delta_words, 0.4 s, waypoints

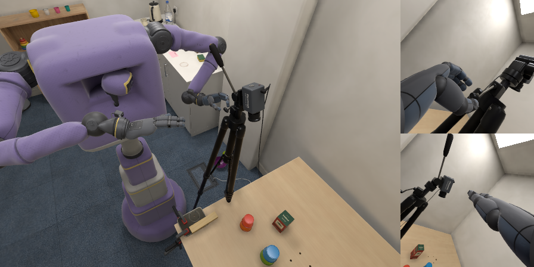R -110 524 440, 62 79 1, 79 -62 0, 26, tips 52 88 63, 26 130 85, 7 130 85. L 107 666 746, 49 1 -87, -85 25 -47, 31, tips 17 -17 106, 26 -64 106, 7 -64 106. Camera 1299, 0 75 66, 100 0 0

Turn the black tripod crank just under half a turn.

R right 0 close 1t500500500i500501500m500500499 L right 9 down 1 near 16 tipaway 0 open 1t500500500i500500500m500500500
